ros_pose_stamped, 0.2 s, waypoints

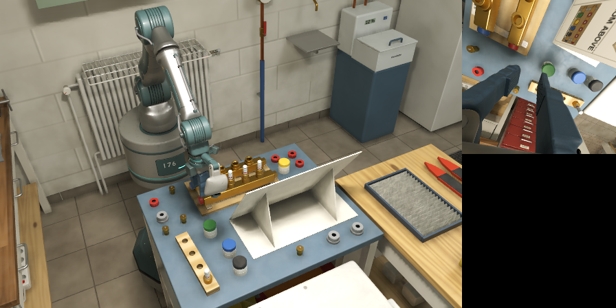R 568 -11 1033, -1 1 -100, 99 16 -1, 35. Base. Camera 1512 -313 1973, -72 31 -63, 43 90 -5
pose: {position: {x: 0.5682, y: -0.0110, z: 1.0327}, orientation: {x: -0.649, y: -0.760, z: 0.002, w: 0.007}}
gripper: {position: 0.0347}
base: {forward: 0.0000, left: 0.0000, turn_left: 0.000}

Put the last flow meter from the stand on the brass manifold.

pose: {position: {x: 0.6058, y: -0.0540, z: 1.0233}, orientation: {x: -0.481, y: -0.877, z: 0.003, w: 0.003}}
base: {forward: 0.0000, left: -0.0001, turn_left: 0.000}
